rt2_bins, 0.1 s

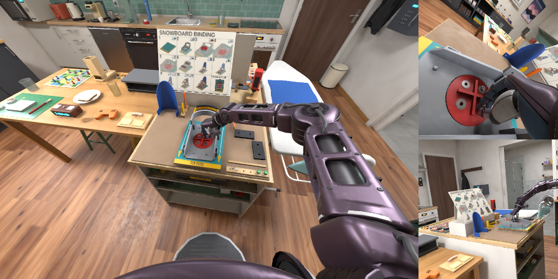R 582 9 57, 0 -1 -100, 56 83 -1, 5, tips 13 30 104, 21 46 106, 5 47 106, -9 34 52, -18 34 47. Base. Head 0 50. Camera 129 -1 572, 64 0 -77, 0 -100 0

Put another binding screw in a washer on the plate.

0 128 128 128 128 128 128 221 128 126 128 128 130 128 128 130 128 128 128 128 128 128 128 128 128 128 128 128
